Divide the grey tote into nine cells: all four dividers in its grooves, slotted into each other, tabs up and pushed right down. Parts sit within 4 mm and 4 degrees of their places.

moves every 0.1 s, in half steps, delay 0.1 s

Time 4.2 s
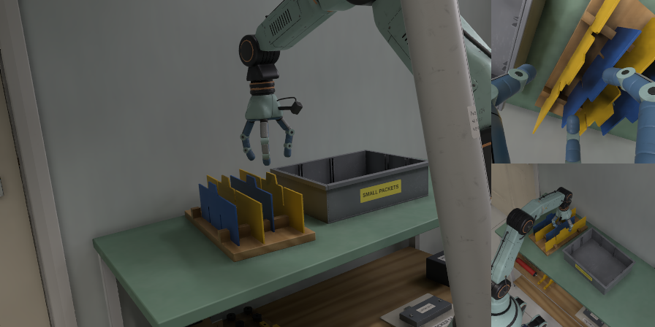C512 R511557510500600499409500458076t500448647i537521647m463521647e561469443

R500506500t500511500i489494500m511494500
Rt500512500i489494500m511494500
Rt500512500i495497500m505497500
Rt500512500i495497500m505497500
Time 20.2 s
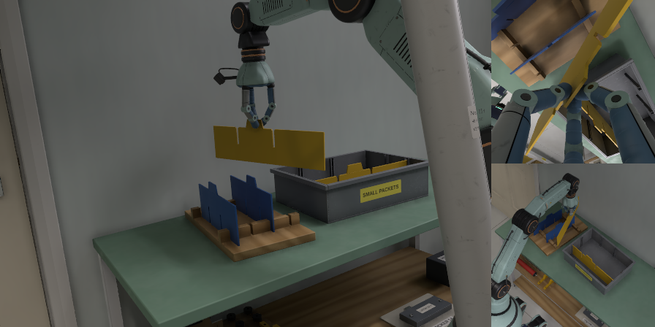C512 R513535523500600500555500584000t500490646i506504645m496504646e560473449

R591500551500444500500
R591500551500444500500
R591500551501446498500
R591500551501446498500
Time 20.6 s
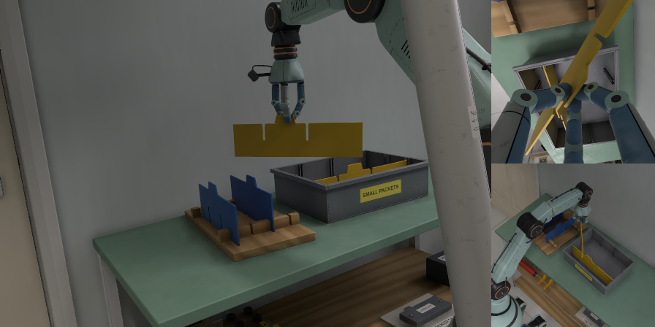C512 R533535534499600500516500599000t500490646i506504645m496504646e567474454

R592498552501444498500
R591500551498444499500
R591502551498444499500
R583508549501450498500
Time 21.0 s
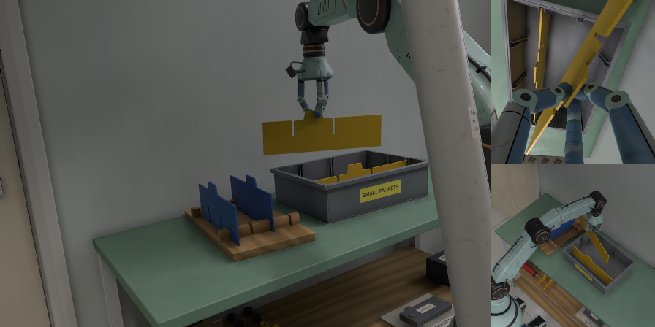C512 R550535544498600499479501598000t500490646i506504645m496504646e573478460

R568516538501458498500
R541528522500474500500
R514534508
R500522500501498498500
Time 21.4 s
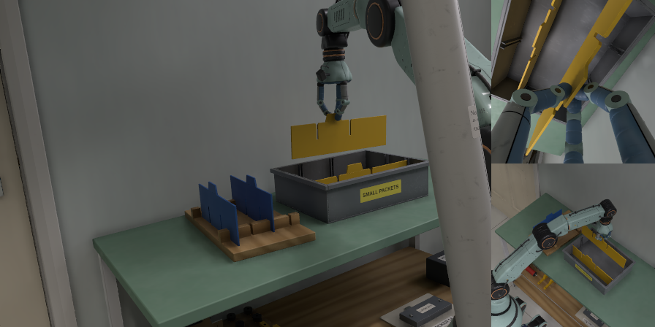C512 R563540551498600498455501589000t500490646i506504645m496504646e578484467

R498506499
hold
hold
R500510500498502499500
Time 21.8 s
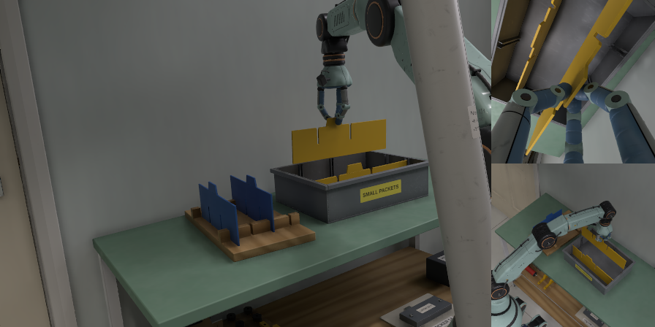C512 R563542551499600499454501589000t500490646i506504645m496504646e578484466

R500520500498504499500
R500520500
R501514498
R501510498
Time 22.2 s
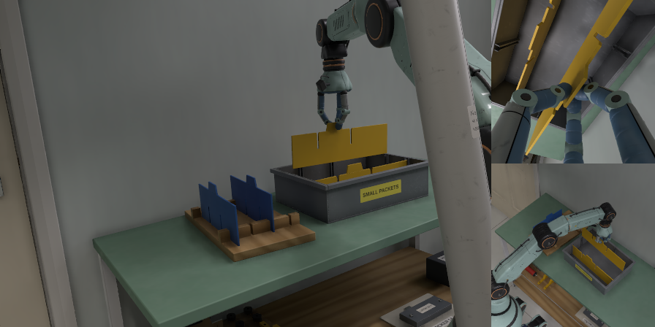C512 R563546551499600498456502590000t500490646i506504645m496504646e578484467

R502506501
R503506502
R505506503
R503508502
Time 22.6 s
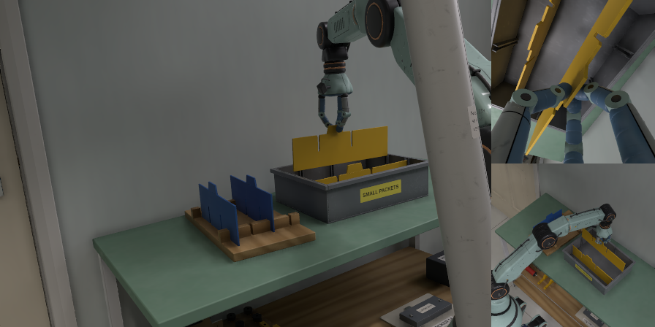C512 R563548552499600498456502590000t500490646i506504645m496504646e578484467

R502508501
R500508500
R500510500
R497514498
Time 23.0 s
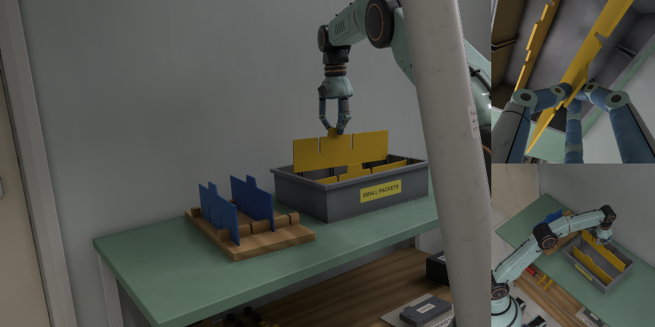C512 R563550552499600498456502590000t500490646i506504645m496504646e578484467

R495514497502500497500
R495514497503500495500
R495514497
R497510498501500498500
